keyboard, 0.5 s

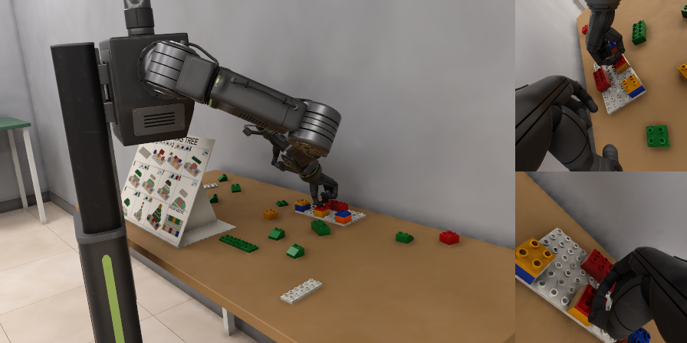R 151 470 1353, 1 100 1, 76 -1 65, 0, tips 15 34 91, 16 43 92, 6 36 62, -8 34 55, -18 33 50. L 57 395 1515, 1 100 0, -75 0 66, 28, tips 13 -11 90, 13 -67 92, 5 -37 63, -8 -34 55, -18 -33 50. Base. Camera 506, -2 25 97, 100 8 0

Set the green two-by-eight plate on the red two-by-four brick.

R> r9 s1 thumb 1 8 -4 index 2 -8 -5 middle 0 0 -4 ring 0 0 -4 little 1 0 -3
